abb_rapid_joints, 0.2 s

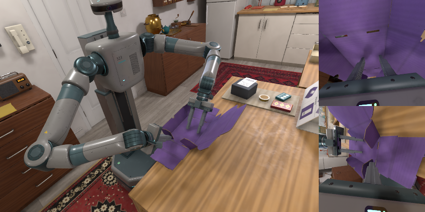R joints 42 59 -56 118 101 -53 42, 488 -139 849, 3 77 -64, -3 -64 -77, 0. L joints 76 34 -95 107 87 -48 159, 550 6 819, 0 -58 -81, 100 -1 0, 54. Torso joints 667. Base. Camera 897 -593 1488, -56 59 -58, 78 61 -13
T_ROB_R: MoveAbsJ [41.5,59.0,-56.2,117.9,100.6,-53.2,41.8], vmax, fine, tool0;
T_ROB_R: g_MoveTo 0.0;
T_ROB_L: MoveAbsJ [76.2,34.4,-95.2,107.3,86.9,-47.9,158.9], vmax, fine, tool0;
T_ROB_L: g_MoveTo 54.3;
Set_torso [667.5];
Set_base [0.0,0.0,0.0];

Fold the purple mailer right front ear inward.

T_ROB_R: MoveAbsJ [42.9,54.9,-58.1,120.3,94.0,-52.4,49.8], vmax, fine, tool0;
T_ROB_L: MoveAbsJ [75.5,34.0,-95.9,107.0,85.9,-47.7,159.0], vmax, fine, tool0;
T_ROB_L: g_MoveTo 56.1;
Set_torso [666.6];
Set_base [0.0,0.1,0.0];
